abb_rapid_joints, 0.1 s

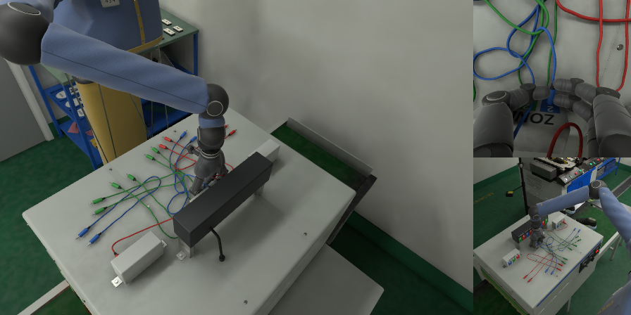R joints 103 29 -120 87 -67 14 53, 856 -207 18, -3 0 -100, -8 100 1, 3, tips 0 -14 158, 15 11 159, -15 12 160. Torso joints 933. Base. Camera 1302 -660 887, -41 54 -74, 73 68 9
MoveAbsJ [103.0,29.1,-120.3,86.7,-67.4,13.7,52.6], vmax, fine, tool0;
g_MoveTo 3.1;
Set_thumb [0.0,-14.0,157.8];
Set_index [15.2,11.0,159.2];
Set_middle [-15.2,12.3,159.6];
Set_torso [933.4];
Set_base [0.0,0.0,0.0];

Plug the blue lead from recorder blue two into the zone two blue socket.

MoveAbsJ [102.8,28.6,-120.4,85.2,-67.4,14.2,51.7], vmax, fine, tool0;
g_MoveTo 0.0;
Set_thumb [0.0,4.0,145.4];
Set_index [15.2,-4.0,150.2];
Set_middle [-15.2,-3.0,150.6];
